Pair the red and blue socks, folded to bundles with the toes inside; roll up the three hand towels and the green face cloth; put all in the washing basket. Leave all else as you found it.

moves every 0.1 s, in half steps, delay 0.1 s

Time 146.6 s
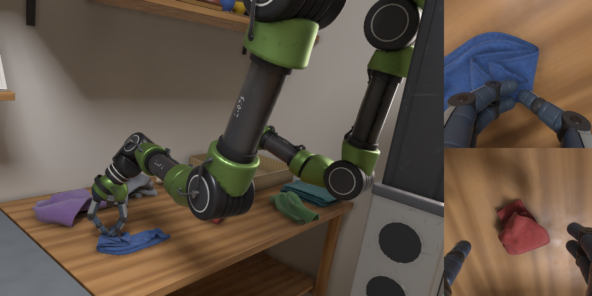C513 R513606560500600500564500423116t500433645i512567647m488567647e591565492 L439622493500600500402500481000t500508643i512492645m488491645e507561426

L501506498t500502502i500498501m500499501
Lt500504502m500498501
L501500498t500503502i500498501m500498501
Li500498501m500498501
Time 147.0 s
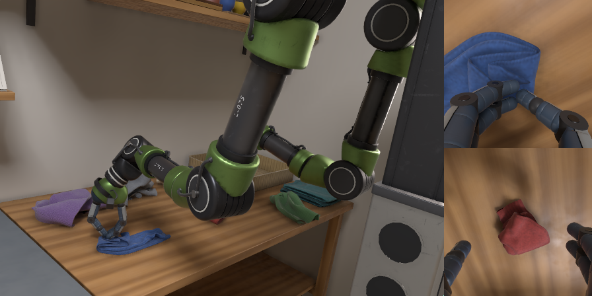C513 R513606560500600500564500423116t500433645i512567647m488567647e591565492 L439624493500600500402500481000t500507643i512493645m488493645e507561426

Lt500502501
hold
Lm500499501
hold
L501500498i500498501
L501502498
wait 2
L501500498
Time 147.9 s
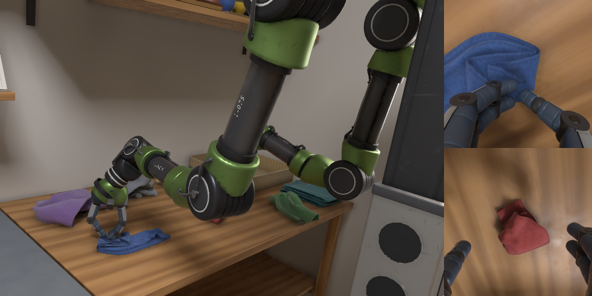C513 R513606560500600500564500423116t500433645i512567647m488567647e591565492 L439624493500600500402500481002t500510645i512491646m488490647e507561426

L501502498t500501501
L503500499m500499500
L504496500t500503501i500497501m500498500
L507494500t500506500i500494501m500494500
L507496500t500507500i500493501m500494500
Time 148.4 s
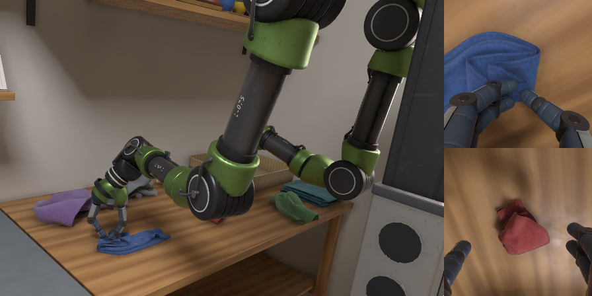C513 R513606560500600500564500423116t500433645i512567647m488567647e591565492 L440624493500600500402500481005t500511646i512490646m488489646e507561427

L507498500t500507500i500491500m500493500
L507498500i500492500
L507498500t500505500i500491500m500495500
L507498500t500503500
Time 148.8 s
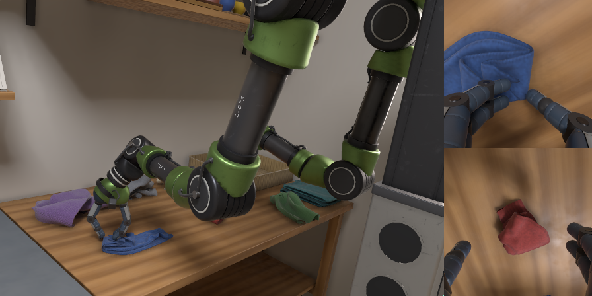C513 R513606560500600500564500423116t500433645i512567647m488567647e591565492 L441624494500600500402500481020t500519646i512482646m488482646e508561426

L507498500t500504500i500492500m500496500
hold
L506498499t500504500i500493500m500496500
L507498500
